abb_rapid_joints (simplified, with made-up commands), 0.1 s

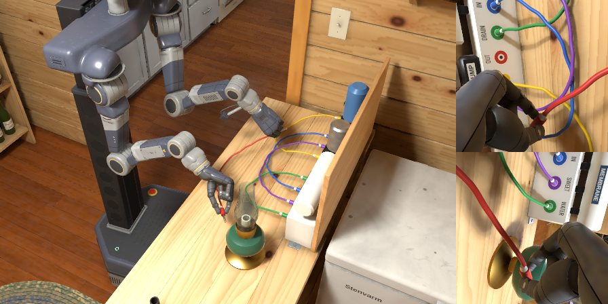R joints 16 6 -8 115 -8 -65 -59, 499 -331 95, 33 -70 -64, 86 50 -9, 2, tips 15 34 124, 16 57 125, 7 45 63, -10 43 56, -22 41 51. L joints -50 33 32 92 -32 -78 -50, 554 77 95, 31 59 -74, -71 66 22, 2, tips 15 -35 125, 16 -57 126, 6 -45 63, -10 -43 56, -22 -42 51. Torso joints 581. Base. Camera 842 -1230 1235, -25 69 -68, 94 33 -1
T_ROB_R: MoveAbsJ [16.3,5.9,-7.7,114.7,-8.1,-65.5,-58.6], v10, fine, tool0;
T_ROB_R: g_MoveTo 2.0;
T_ROB_R: Set_thumb [14.9,34.1,124.0];
T_ROB_R: Set_index [15.9,57.1,125.4];
T_ROB_R: Set_middle [6.6,45.1,62.6];
T_ROB_R: Set_ring [-9.9,43.3,55.7];
T_ROB_R: Set_little [-21.8,41.4,51.3];
T_ROB_L: MoveAbsJ [-50.1,33.1,31.9,91.8,-32.4,-77.9,-50.0], v10, fine, tool0;
T_ROB_L: g_MoveTo 1.7;
T_ROB_L: Set_thumb [14.6,-34.6,124.6];
T_ROB_L: Set_index [15.8,-57.2,125.9];
T_ROB_L: Set_middle [6.2,-45.4,63.2];
T_ROB_L: Set_ring [-9.8,-42.7,56.3];
T_ROB_L: Set_little [-22.0,-41.7,51.3];
Set_torso [581.0];
Set_base [0.0,0.0,0.0];

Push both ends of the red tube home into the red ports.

T_ROB_R: MoveAbsJ [12.6,10.0,-10.8,111.9,-6.5,-67.7,-59.1], v400, fine, tool0;
T_ROB_R: g_MoveTo 0.3;
T_ROB_R: Set_thumb [16.9,50.7,118.0];
T_ROB_R: Set_index [19.0,41.8,119.0];
T_ROB_R: Set_middle [6.6,45.1,62.4];
T_ROB_R: Set_ring [-10.0,43.7,55.5];
T_ROB_R: Set_little [-21.4,41.4,51.2];
T_ROB_L: MoveAbsJ [-43.2,35.8,31.9,89.7,-24.9,-78.1,-64.9], v300, fine, tool0;
T_ROB_L: g_MoveTo 0.0;
T_ROB_L: Set_thumb [16.8,-53.1,118.5];
T_ROB_L: Set_index [18.9,-39.6,119.0];
T_ROB_L: Set_middle [6.2,-45.4,62.2];
T_ROB_L: Set_ring [-10.0,-42.1,56.5];
T_ROB_L: Set_little [-21.7,-41.6,51.4];
Set_base [-0.1,0.0,0.0];
